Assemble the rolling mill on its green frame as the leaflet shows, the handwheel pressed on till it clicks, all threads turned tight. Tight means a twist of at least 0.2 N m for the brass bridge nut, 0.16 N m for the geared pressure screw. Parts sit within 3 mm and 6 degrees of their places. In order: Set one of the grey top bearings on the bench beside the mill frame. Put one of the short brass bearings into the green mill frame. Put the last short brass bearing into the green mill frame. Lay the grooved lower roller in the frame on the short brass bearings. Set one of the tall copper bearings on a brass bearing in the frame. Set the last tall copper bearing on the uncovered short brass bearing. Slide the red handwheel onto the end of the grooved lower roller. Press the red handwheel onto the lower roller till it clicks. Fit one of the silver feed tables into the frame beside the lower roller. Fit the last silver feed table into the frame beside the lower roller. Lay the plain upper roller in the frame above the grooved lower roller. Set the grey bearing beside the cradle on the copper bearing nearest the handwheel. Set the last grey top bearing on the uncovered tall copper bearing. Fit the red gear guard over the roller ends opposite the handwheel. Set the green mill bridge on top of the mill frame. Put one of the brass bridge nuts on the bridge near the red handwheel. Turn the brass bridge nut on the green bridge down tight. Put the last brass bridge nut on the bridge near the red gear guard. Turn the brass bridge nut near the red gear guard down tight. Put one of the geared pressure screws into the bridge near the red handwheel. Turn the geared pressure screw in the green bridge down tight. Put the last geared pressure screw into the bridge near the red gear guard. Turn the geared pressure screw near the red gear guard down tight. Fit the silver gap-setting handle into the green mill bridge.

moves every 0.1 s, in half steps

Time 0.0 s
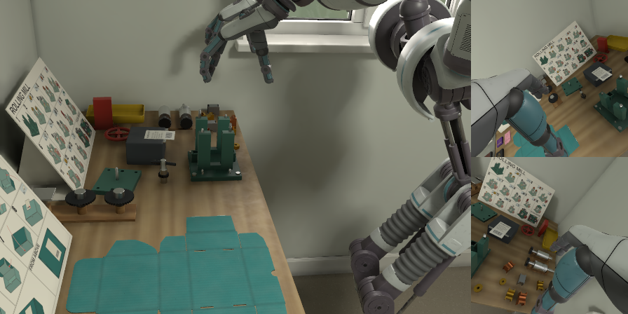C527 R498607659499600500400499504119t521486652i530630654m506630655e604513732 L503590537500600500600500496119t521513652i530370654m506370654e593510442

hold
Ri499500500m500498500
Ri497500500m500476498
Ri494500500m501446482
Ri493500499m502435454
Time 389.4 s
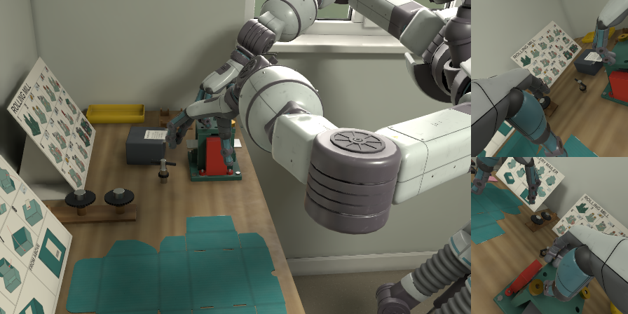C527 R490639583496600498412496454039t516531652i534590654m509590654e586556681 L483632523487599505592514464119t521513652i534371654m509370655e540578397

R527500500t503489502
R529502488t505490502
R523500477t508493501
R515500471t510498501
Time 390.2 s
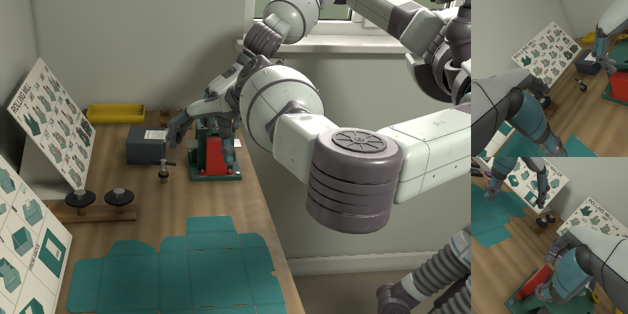C527 R493639575496600498412496454048t527522654i534590654m509590654e584556680 L483632523487599505592514464119t521513652i534371654m509370655e540578397

R477500501t498509499
R478500511t496506499
R482500521t494504500
R487500530t491501500
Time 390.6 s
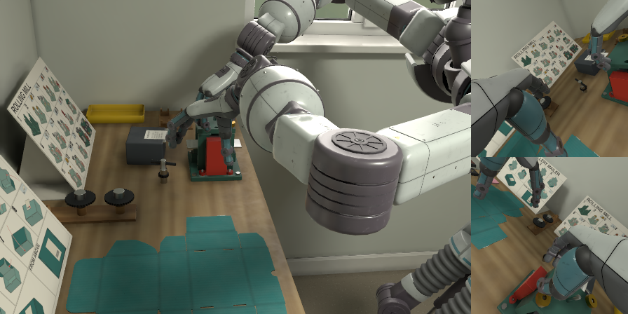C527 R489639578496600498411496454036t528533653i534590654m509590654e582555679 L483632522487599505592514464119t521513652i534371654m509370655e540578397

R495500531t490497500
R507502529t491492501
R517504522t493489501 L501500502
R523502511t496487501
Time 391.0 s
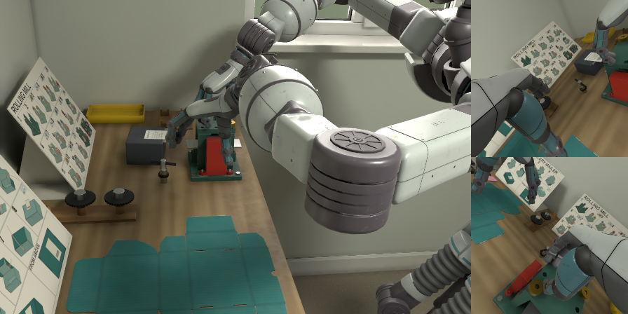C527 R490639583496600498411496454037t516533652i534590654m509590654e586557681 L483632523487599505592514464119t521513652i534371654m509370655e540578397

R527502500t500486501
R526502488t503488501
R523500477t506492501e497492497
R519500470t509497501
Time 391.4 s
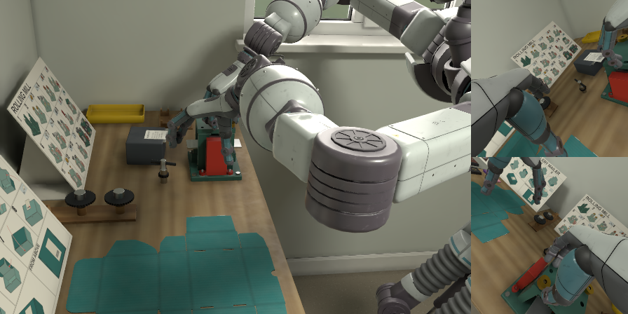C527 R495640581496600498412496453054t514516653i534590654m509590654e588557682 L483632523487599505592514464119t521513652i534371654m509370655e540578397

R511498467t510502501
R496500469t509507501
R485500476t505509501
R477502489t502508500
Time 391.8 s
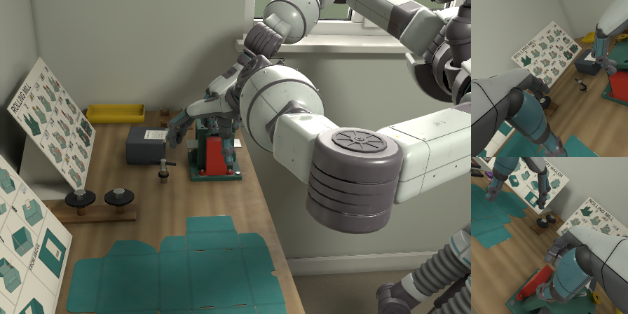C527 R493640575496600498412496453047t525522654i534590654m509590654e583556680 L483632523487599505592514464119t521513652i534371654m509370655e540578397

R473502502t500507500
R475500514t497504499
R479500524t495502499e505496503
R485500532t492499499
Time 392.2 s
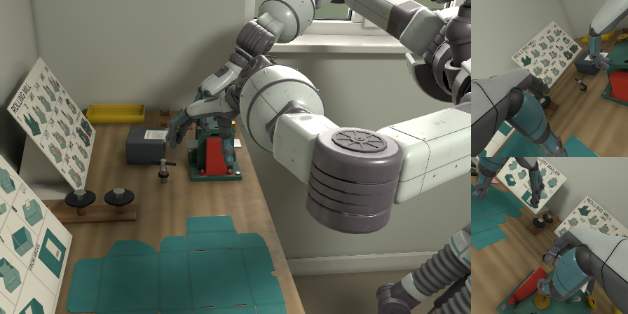C527 R488639577496600498411496454039t527531653i534590654m509590654e582555678 L483632523487599505592514464119t521513652i534371654m509370655e540577397

R496502535t491496500
R509504532t492493500
R520504525t495491501
R527502513t498490501
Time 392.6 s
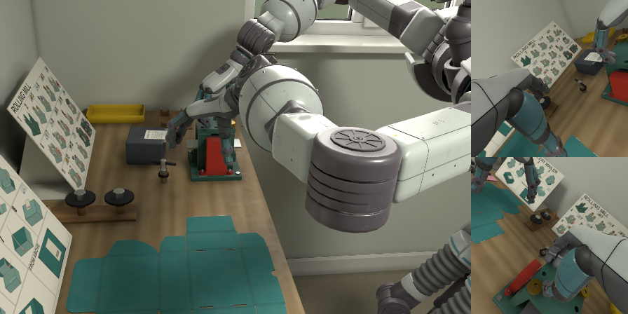C527 R490640584496600498411496454042t517528652i534590654m509590654e586556682 L483632523487599505592514464119t521513652i534371654m509370655e540577397

R531502499t501491501
R528500486t503494501
R521500482t505497501e500492497
R512500487t506500501e497494497
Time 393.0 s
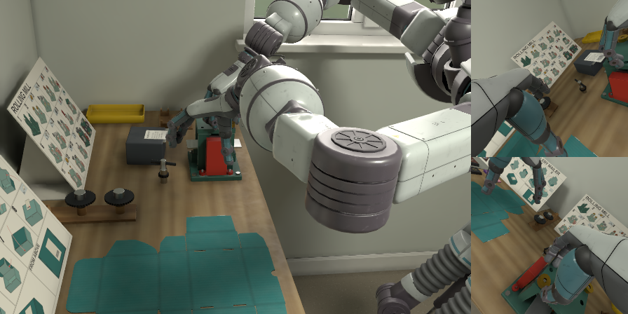C527 R495640582496600498412496453051t517519653i534590654m509590654e589557683 L483633523487599505592514464119t521513652i534371654m509370655e540578397

Rt507503501e499496498
Rt506505500
Rt505508500
R499498493t504509499
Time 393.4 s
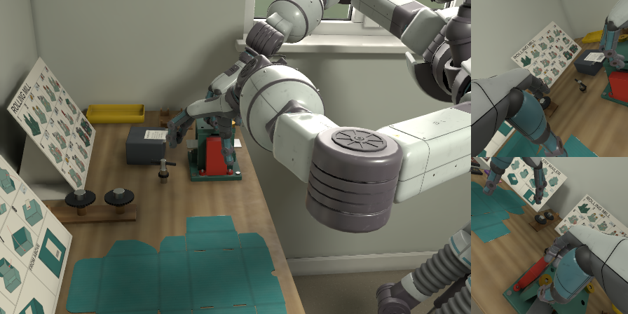C527 R495640581496600498412496454051t521519654i534590654m509590654e589556683 L483632523487599505592514464119t521513652i534371654m509370655e540578397

R504500478t503510499
R504500468t503511499
R492498467t502512499
R480498475t500510499
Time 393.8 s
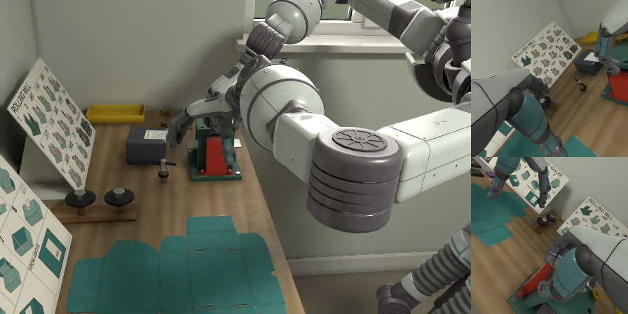C527 R495640575496600498412496454042t525528653i534590654m509590654e585556680 L483632523487599505592514464119t521513652i534371654m509370655e540578397

R473500487
R470502502t498499500
R473502515t498495500
R479500524
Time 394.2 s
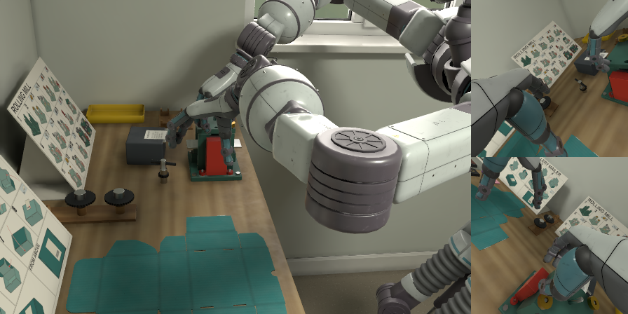C527 R489640576496600498412496454039t525531653i534590654m509590654e581556678 L483632523487599505592514464119t521513652i534371654m509370655e540578397

R485500532t496494500e511500506
R495502537t495493501e522496513
R508504536t494491501e529500517
R521504527t496491501e531510520
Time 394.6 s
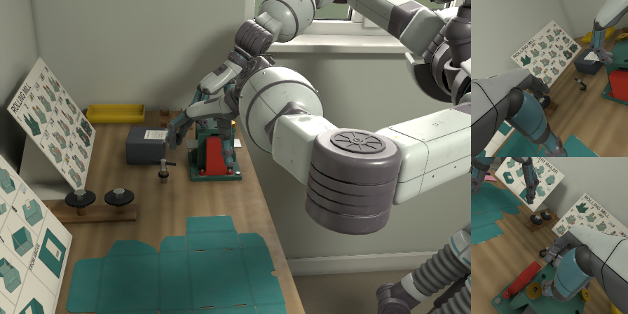C527 R488640583496600498411496454041t519529653i534590654m509590654e585556680 L483633523487599505592514464119t521513652i534371654m509370655e540578397

R530498513t499490501
R534500499t501494501
R529498485
R523502475t503499501
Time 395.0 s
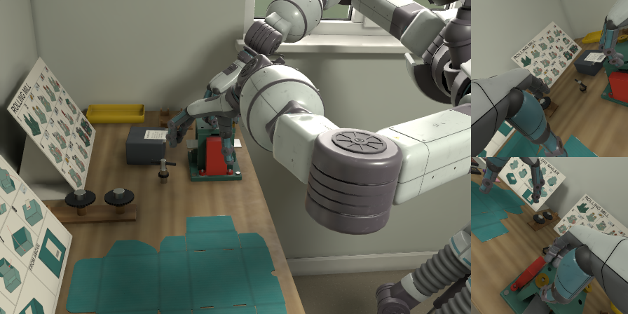C527 R495640582496600498412495453051t518519654i534590654m509590654e589557683 L483632523487599505592514464119t521513652i534371654m509370655e540578397

R515502468t504502500
R505500466t504504500
R492498467t504507499
R480500475t503508499e470490481
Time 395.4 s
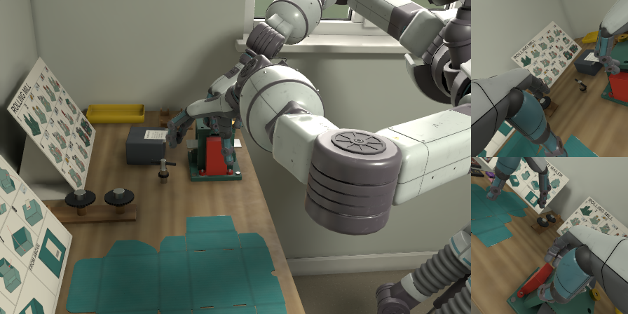C527 R495640575496600498412496454048t523522654i534590654m509590654e585557681 L483632523487599505592514464119t521513652i534371654m509370655e540578397

R473502487t501507499e474490483
R469500501t500505500e482490486
R473504515t499503500
R476498527t497502500
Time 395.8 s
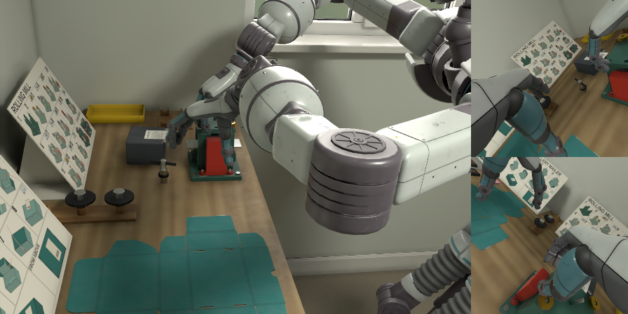C527 R489640576497600498411496454040t526530653i534590654m509590654e581555678 L483632523487599505592514464119t521513652i534371654m509370655e540578397

R485498534t496499500
R496502538t495497500
R509502535t494494501
R520502525t496491501
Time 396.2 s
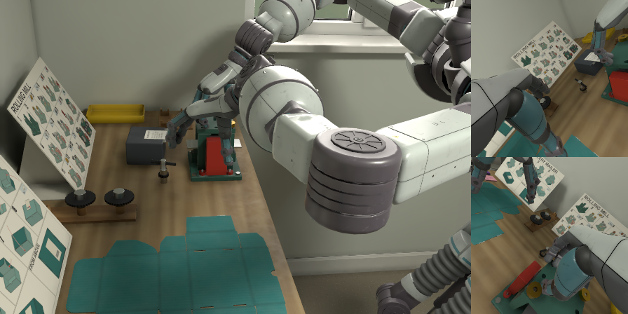C527 R488640583496600498411496454038t519532653i534590654m509590654e585556681 L483632523487599505592514464119t521513652i534371654m509370655e540578397

R527500513t498491501
R533498501t501492501
R532498485e510498505
R526498475t504497500e496494495
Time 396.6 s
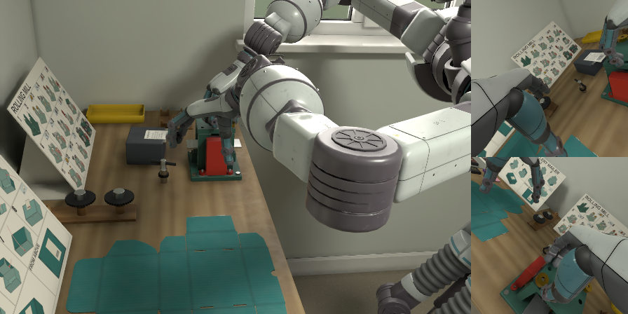C527 R495640582496600498412495453049t516521654i534590654m509590654e589557683 L483632523487599505592514464119t521513652i534371654m509370655e540578397

R515500466t505500500e485488489
R504500465t506503500e477494486
R492498467t505506500e473496484
R482498476t503507500e473490481
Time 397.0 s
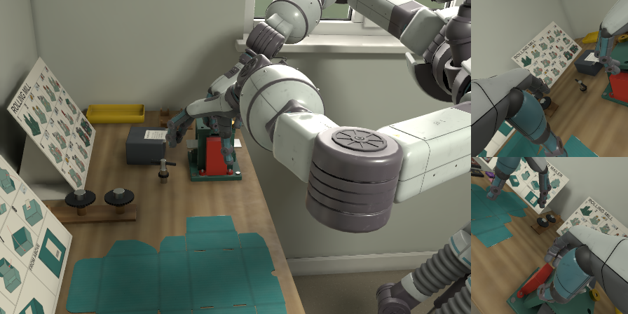C527 R495639575496600498412496453048t523522654i534590654m509590654e585556680 L483632523487599505592514464119t521513652i534371654m509370655e540577397

R474502488t501507499
R470500502t499504499
R469496514
R477502525t496500500
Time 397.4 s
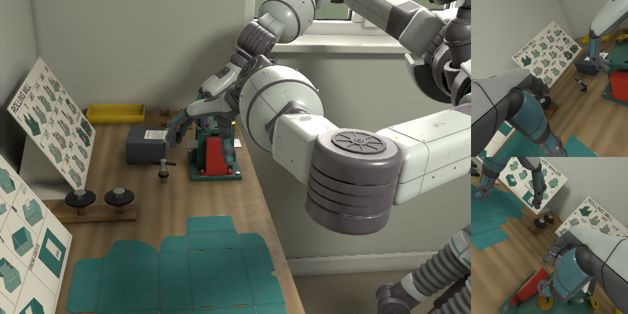C527 R489640576496600498411496454041t526529653i534590654m509590654e581555678 L483632523487599505592514464119t521513652i534371654m509370655e540578397

R485502534t495499500
R495502539t493496501
R509504535t493493501
R521502527t496492501e527502516
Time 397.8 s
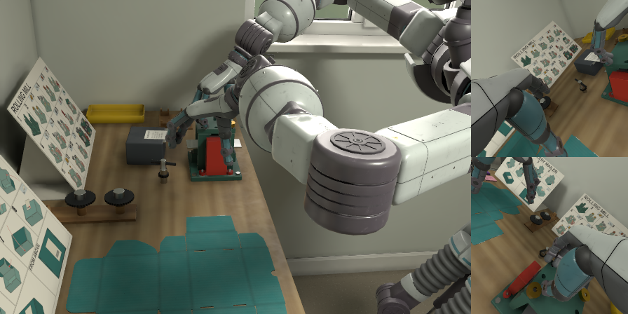C527 R488640583496600498411496454041t519529653i534590654m509590654e585557681 L483632523487599505592514464119t521513652i534371654m509370655e540578397

R529500512t499492501
R531498499t500494501
R531504486t502496500
R528500483t504499500
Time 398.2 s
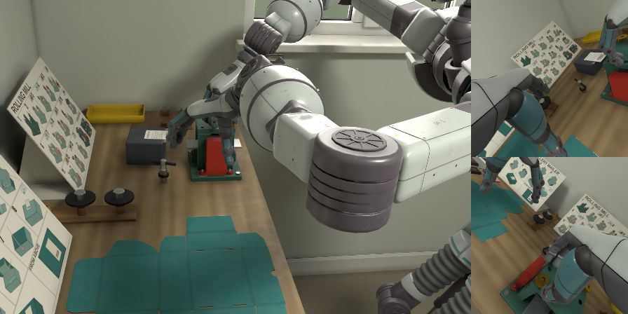C527 R495640582496600498412495453050t516520653i534590654m509590654e589557683 L483632523487599505592514464119t521513652i534371654m509370655e540578397

R529502496t505502500
R525502507t504503500
Rt502503500
Rt501503500
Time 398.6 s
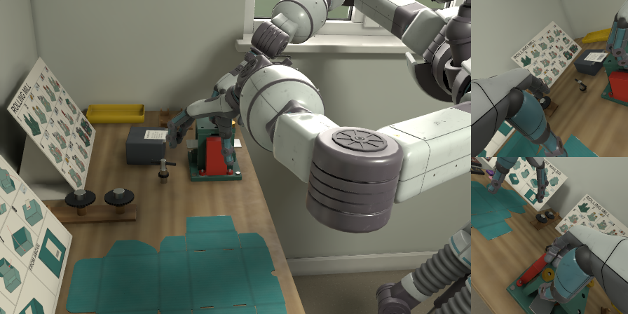C527 R499640583496600498412495454046t521524653i534590654m509590654e592558685 L483632523487599505592514464119t521513652i534371654m509370655e540577397

R500500500
hold
R501500502t500503500i500498500m500498500
R504500505t500505500i500496500m500496500
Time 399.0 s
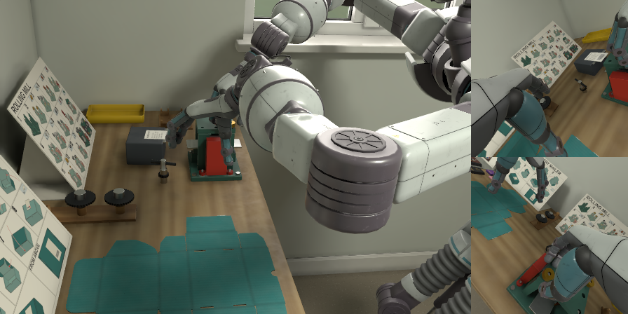C527 R499640583496600498412496454042t522527653i534589654m509589654e593558685 L483632523487599505592514464119t521513652i534371654m509370655e540577397

R505500506t500505500i500496500m500496500
Rt500505500i500496500m500496500
Rt500504500i500496500m500496500
Rt500504500i500496500m500496500
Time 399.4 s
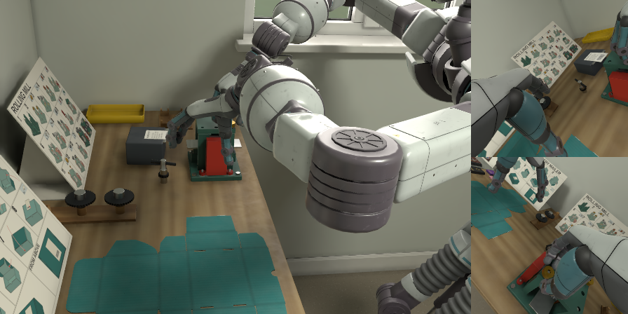C527 R500640584496600498412496454031t522532653i534584654m509584654e594559686 L483632523487599505592514464119t521513652i534371654m509370655e540577397

Rt499505500i500496500m500496500
Ri500496500m500496500
Rt500505500i500496500m500496500
Rt500505500i500495500m500496500
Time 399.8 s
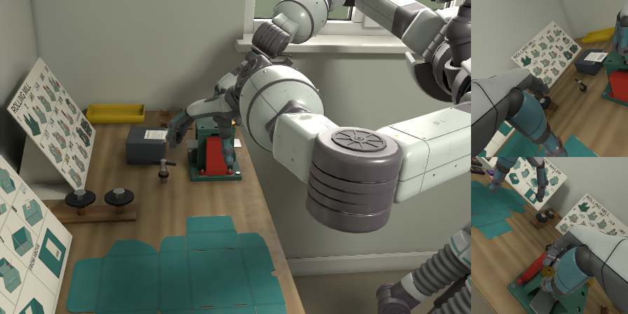C527 R500640584496600498412496454021t521537654i534579654m509579654e593559686 L483632523487599505592514464119t521513652i534371654m509370655e540577397

Rt500501500i500495500m500496500
Rt500504499i499499500m500499500
Rt502517495i498494498m499494497
Rt503529490i498489496m499489495
R500500500500508500500t504533487i498486494m499486493e496492495
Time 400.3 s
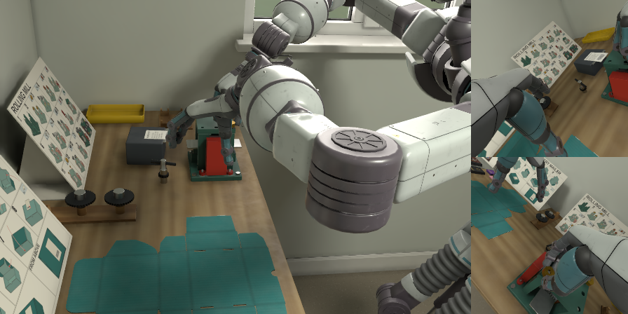C527 R500640584496600498412496454017t521540653i534577655m508577654e594559686 L483632523487599505592514464119t521513652i534371654m509370655e540577397

R499500498500530500500i498486495
R499500498502548499500i497485495m500486494
R499500498500554500500
R497498500501548502500i497484495
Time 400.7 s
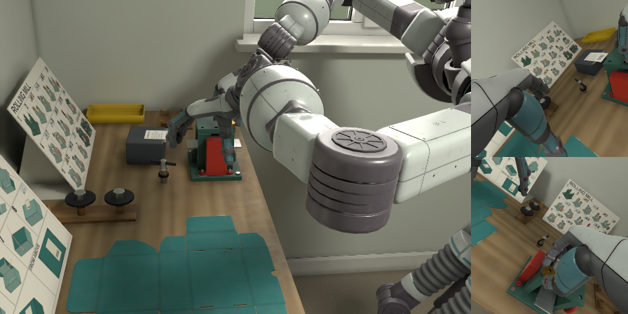C527 R500640584496600498402496481016t520541653i534577654m509577654e590559684 L483632523487599505592514464119t521513652i534371654m509370655e540578397

R497498500501526502500e480488486
R497500500501508502500
hold
hold
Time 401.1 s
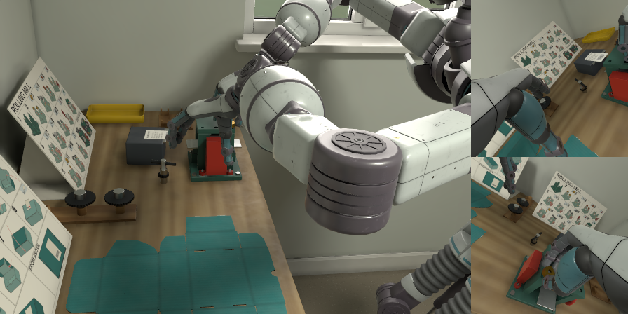C527 R500640583495600499400495493016t519541653i534576654m509577654e587557682 L483632523487599505592514464119t521513652i534371654m509370655e540578397

R497500500502528499500t507531488
R497500500502552499500
R497500500500538500500
R498500501501514502500
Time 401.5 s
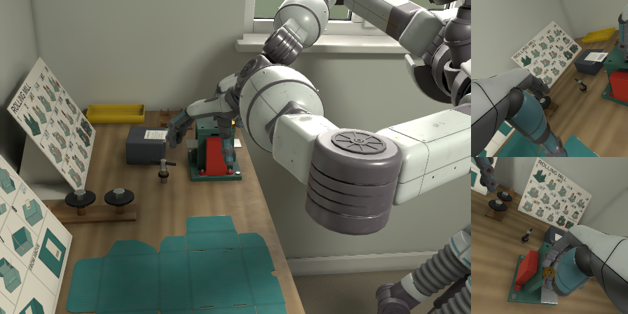C527 R500640583496600500401496516015t518540653i534575654m509577654e581557679 L483632522487599505592514464119t521513652i534371654m509370655e540578397

Rt509532488i497487495
hold
R497500503502506499500
R498500504502528499500e472486477
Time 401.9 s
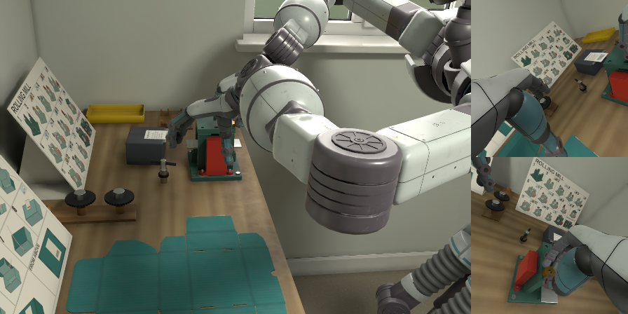C527 R500640583495600501402495519015t518541653i534575654m510578654e580556678 L483632523487599505592514464119t521513652i534371654m509370655e540578397

R498500504500548500500t510532488m498484494
R498500504500536500500
R500500506502514499500
hold
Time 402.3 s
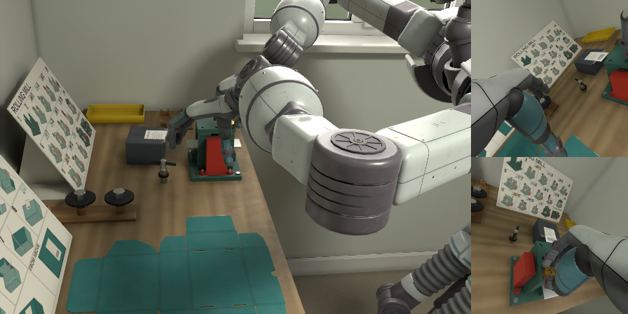C527 R500640583496600501408496540015t518541653i535575654m508577654e574555673 L483632522487599505592514464119t521513652i534371654m509370655e540578397

Rt512532488m500485493
R500500506500508500500
R498500504500530500500
R498500504502548499500e453488459
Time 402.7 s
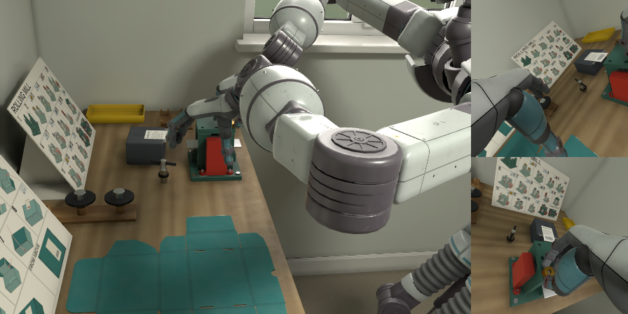C527 R500640583496600501412496548015t519541653i535575654m509577654e571555671 L483632523487599505592514464119t521513652i534371654m509370655e540578397

R498500501502536499500
R498500501503516500500t512532487i496484494
hold
hold
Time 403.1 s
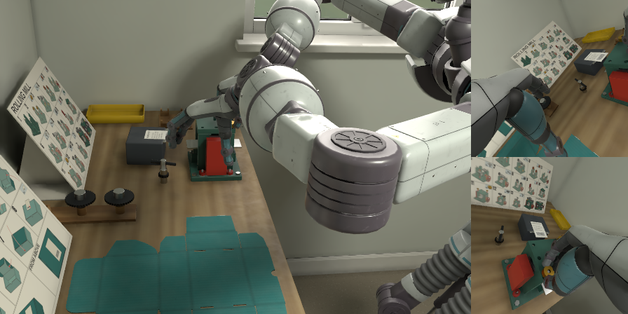C527 R500640583496600502421495561014t517541653i535576654m509575653e567553667 L483632523487599505592514464119t521513652i534371654m509370655e540578397

R496500501500528500500t514532487
R493500498500552500500e453496456
R493500498502540499500
Rt516532487
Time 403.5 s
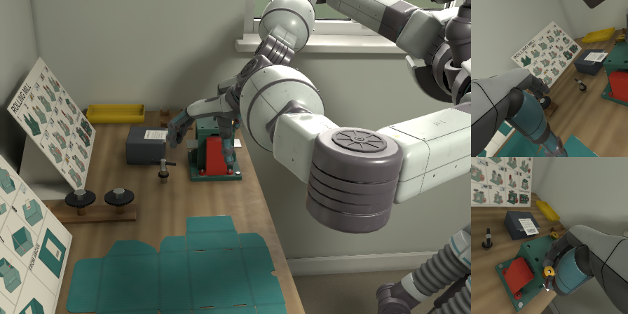C527 R499640583497600503437496578014t515541652i535575654m509576653e561553661 L483632523487599505592514464119t521513652i534371654m509370655e540578397

hold
Rt519532487
Rt515525492i497488496m499490496
R496498501t505508498i499496499m500496499
